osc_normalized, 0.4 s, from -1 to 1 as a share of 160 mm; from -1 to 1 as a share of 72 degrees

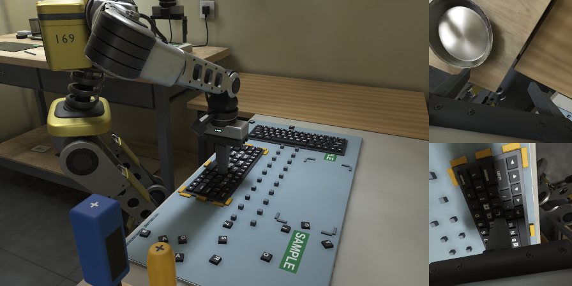R 251 -369 35, 0 0 -100, -72 70 0, 0. L 279 316 236, 0 0 -100, 87 -50 0, 110. Base. Camera -3 -1070 452, 29 86 -43, 95 -32 0

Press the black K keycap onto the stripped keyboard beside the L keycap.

[0.000, 0.001, -0.064, 0.000, 0.000, 0.000, 1.00, 0.000, 0.000, 0.000, 0.000, 0.000, 0.000, -1.00, 0.000, 0.000, 0.000]
